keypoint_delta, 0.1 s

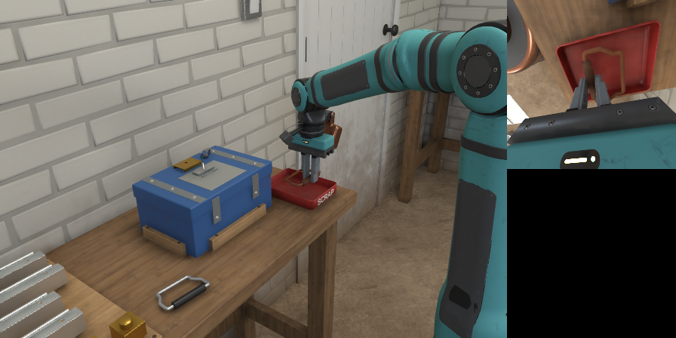R 130 543 1088, 0 100 0, -77 0 63, 15. Camera 603, -2 43 90, 100 4 0

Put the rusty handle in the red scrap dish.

R500507500488499509511499491
